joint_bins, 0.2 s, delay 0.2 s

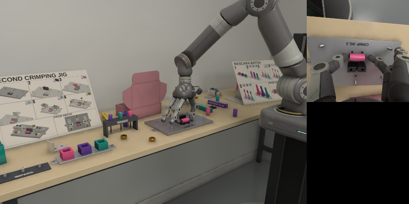R joints 27 25 -36 115 11 61 -96, 340 -369 891, 7 12 -99, 100 0 7, 59, tips 0 -42 175, 30 110 169, 0 40 177, -30 109 169. Torso joints 690. Base. Camera 1120 454 1283, -56 -78 -27, -81 58 0

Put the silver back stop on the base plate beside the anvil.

129 124 126 116 116 157 133 112 128 127 128 128 129 127 128 129 127 128 131 127 128 128 128 128
